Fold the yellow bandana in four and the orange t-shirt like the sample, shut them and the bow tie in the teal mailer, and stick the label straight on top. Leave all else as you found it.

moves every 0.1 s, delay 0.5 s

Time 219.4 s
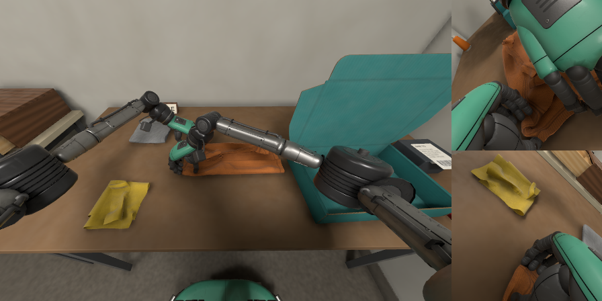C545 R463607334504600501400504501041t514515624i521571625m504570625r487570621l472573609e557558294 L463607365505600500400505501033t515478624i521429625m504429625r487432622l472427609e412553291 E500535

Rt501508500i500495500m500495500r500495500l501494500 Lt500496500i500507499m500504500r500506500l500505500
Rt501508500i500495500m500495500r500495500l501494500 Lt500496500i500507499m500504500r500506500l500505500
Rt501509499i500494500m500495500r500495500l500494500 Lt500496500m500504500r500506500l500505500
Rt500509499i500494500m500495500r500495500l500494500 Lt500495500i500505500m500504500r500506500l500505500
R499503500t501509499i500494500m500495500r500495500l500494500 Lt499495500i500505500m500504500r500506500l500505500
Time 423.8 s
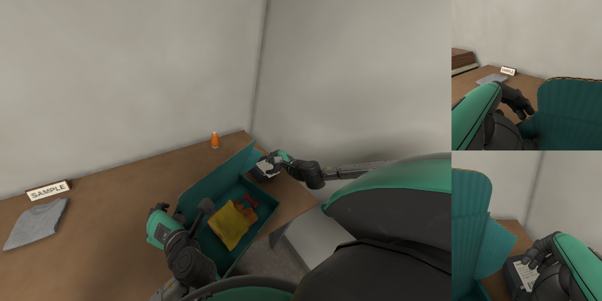C541 R545616358463588530521477595038t514520624i521573626m504573625r488573622l473576610e615530284 L459608307493575566594526479031t515477624i523431625m506430625r490460566l478461560e422602218 E474541

R505514483495483490500
R505516482496483491500 Lt499499501
R503517481496483493500 Lr499500500
R501518480496483493500
R499518480496483493500
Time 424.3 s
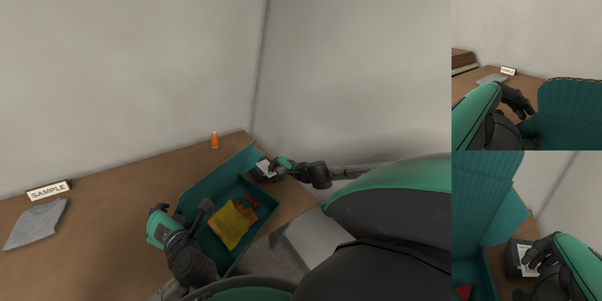C541 R548622350478596515495484599038t514520624i521573626m504573625r488574622l473575610e616527281 L459608307494575566594526479031t515477624i523431625m506430625r490460566l478461560e422602218 E474541

R498518480496484493500
R497518480496485494500 Lt500499499r501500500
R496518481497486495500
R497517482497487495500
R497515483497488495500
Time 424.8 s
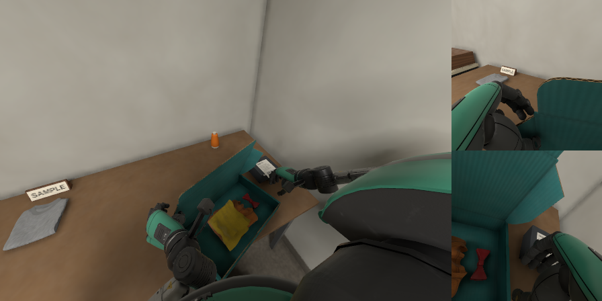C541 R551630341490599502464494593038t514520624i521573626m504573625r488574622l473575610e615525282 L459608307494575566594526479031t515477625i523431625m506430625r490460566l478461560e422602218 E474541

R497514485497490496500
R497512487498491496500
R498509491499494497500
R499504495
R500501499500499500500
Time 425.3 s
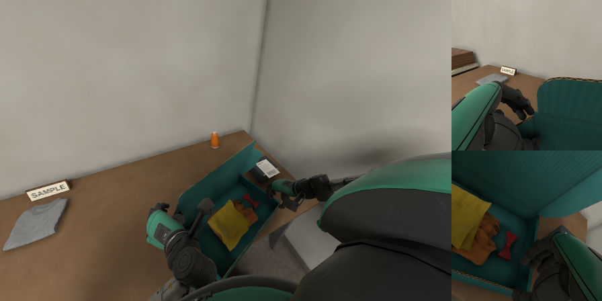C541 R550640330501600495441504581038t514520624i521573626m504573625r488574622l473575610e614528286 L459608307493575566594526479031t515477624i523431625m506430625r490460566l478461560e422602218 E474541

hold
Lt501498500r499500500
hold
hold
R499503500t501505500i500496500m500495500r500495500l500497500
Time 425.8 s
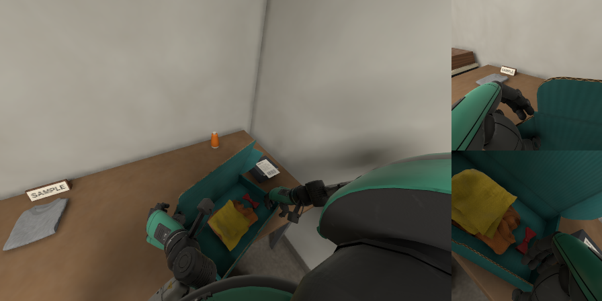C541 R549645325507599493431510572038t514520624i521573626m504573625r488574622l473575610e613531288 L459608307493575566594526479031t515477624i523431625m506430625r490460566l478461560e422602218 E474541

R499507501499500499500 Lr501500500
R499511501t500501500i500499500m500499500l500496500
R500513501t500506499i500495499m500498499
R500515501499500499500t500501501i500499500m500499500 Lt500499499
R500516501t500504499i500496499
R499516501499499499500t501509498i500495499m500496499
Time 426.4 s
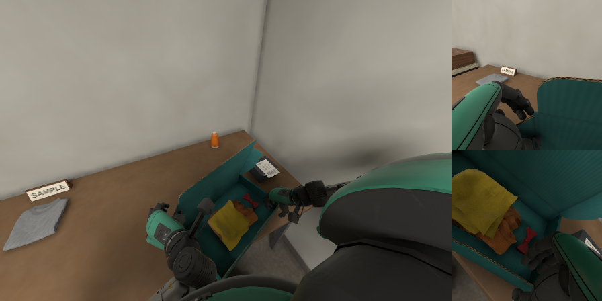C541 R548646325507599493431510572034t515522624i521571626m504571626r488571622l473574610e613531288 L459608307493575566594526479031t515476625i523431625m506430625r489460566l478461560e422602218 E474541

R499515501t500499500i500501500m499500500
R499512501500500499500 Lr499500500
R500509501500500499500
R500505500m500501500 Lt499499500
R500502500
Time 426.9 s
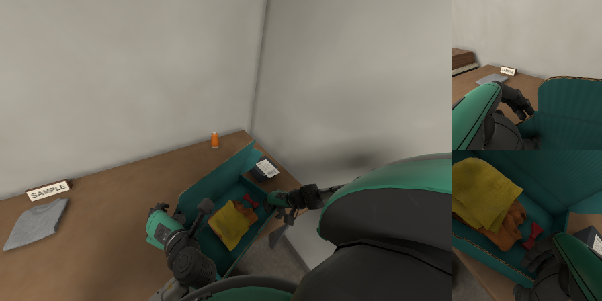C541 R548653325509599491431513571025t515527624i521567625m504568625r488569622l473571610e612537290 L459608307494575566594526479031t515476624i523431625m506430625r490460566l478461560e422602218 E474541

hold
hold
Rt500503500i500498500m500497500r500497500l500498500 Lt500499501r501500500
Rt500505500i500495500m500495500r500495500l500495500
Rr500495500
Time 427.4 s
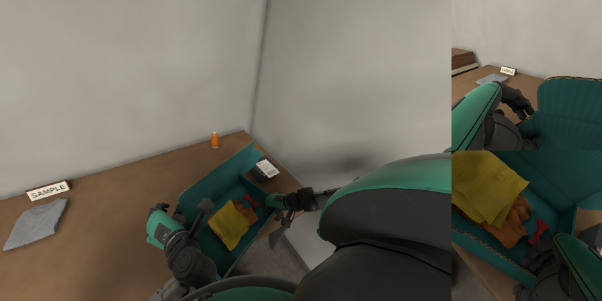C541 R548658326510599490431514571028t515525624i521568625m504568625r488569622l473571610e610542292 L459608307493575566594526479031t515476624i523431625m506430625r490460566l478461560e422602218 E474541

Rt500504500i500495500m500495500r500495500l500495500
Rt500504500i500495500m500495500r500495500l500494500
Ri500495500m500495500r500495500l500494500
Rt500504500i500495500m500495500r500495500l500494500 Lt500499499r499500500
Rt500504500i500495500m500495500r500495500l500494500
Rt500504500i500495500m500495500r500495500l500494500
Rt500504500i500495500m500495500r500494500l500494500
